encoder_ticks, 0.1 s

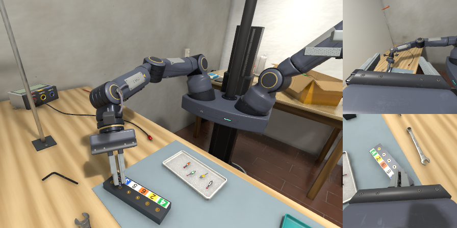R joints 5 84 54 22 136 -59 -52, 778 -45 47, 35 54 -77, 84 -55 0, 6. L joints 69 20 49 84 52 89 58, 457 280 389, 27 -96 -7, -92 -23 -32, 110. Torso joints 462. Camera 994 225 405, -77 -46 -45, -54 84 7
2108,3009,2667,2297,3597,1371,1458,6,2828,2271,2606,3004,2638,3065,2709,110,462

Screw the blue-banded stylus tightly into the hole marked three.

2136,2949,2583,2461,3563,1512,1681,6,2827,2272,2606,3004,2638,3065,2709,110,463
